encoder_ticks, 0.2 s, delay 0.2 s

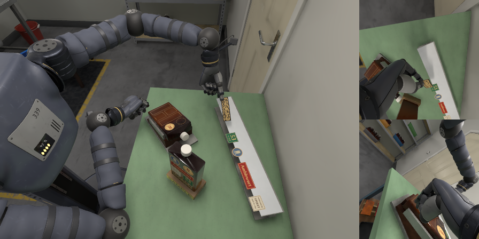R joints 46 -5 -92 114 -5 -69 37, 301 257 103, 45 30 -84, 24 87 44, 0, tips 21 44 81, 17 46 124, 6 44 75, -10 40 66, -22 39 60. L joints 85 58 -83 85 -83 76 -34, 614 286 173, 42 -72 -55, 27 -48 83, 0, tips 15 -42 124, 17 -51 125, 6 -45 63, -10 -42 56, -21 -41 51. Torso joints 690. Camera 508 -240 726, -7 59 -80, 100 8 -3
2569,1995,1000,3349,1992,1258,2469,0,21,44,81,17,46,124,6,44,75,-10,40,66,-22,39,60,3013,2703,1106,3017,1107,2913,1661,0,15,-42,124,17,-51,125,6,-45,63,-10,-42,56,-21,-41,51,690

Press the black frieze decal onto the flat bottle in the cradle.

2569,1995,1001,3349,1992,1259,2469,0,21,44,81,18,48,125,6,43,75,-10,40,67,-22,38,61,2992,2806,1138,3107,1166,2931,1463,0,18,-56,119,19,-38,120,6,-45,63,-10,-44,55,-21,-41,52,690
